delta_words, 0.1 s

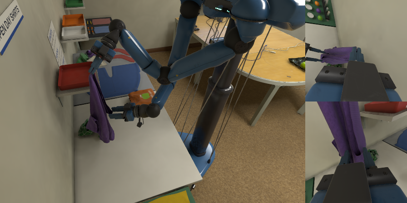R -194 706 664, -96 23 12, 13 0 99, 41. L -249 434 655, -45 58 -68, -83 -55 8, 3. Base. Camera 1023, 2 68 73, 100 -3 0

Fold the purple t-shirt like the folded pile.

R left 15 down 5 away 4 cw 1 L right 0 tipaway 0 close 3 B500500500
